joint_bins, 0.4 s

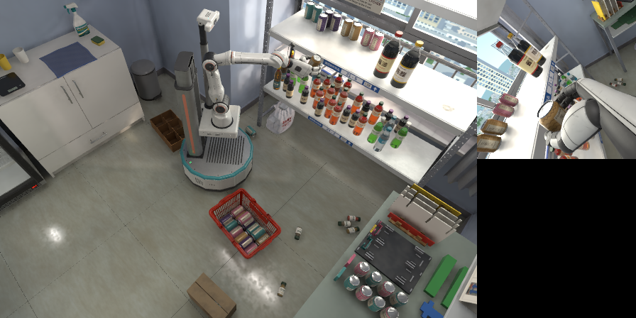R joints -1 -15 104 24 31 53, 670 122 1100, 58 78 -24, 72 -62 -30, 58, tips 21 28 176, 34 107 178, 9 108 177, -15 61 80, -31 60 72. Torso joints 201. Base. Camera 329 -1603 2333, -5 59 -81, 100 9 1

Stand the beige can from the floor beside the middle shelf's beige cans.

111 131 97 96 123 128 81 128 128 128 128 128 128 128 128 128 128 128 128 128 128 128 128 128 128 128
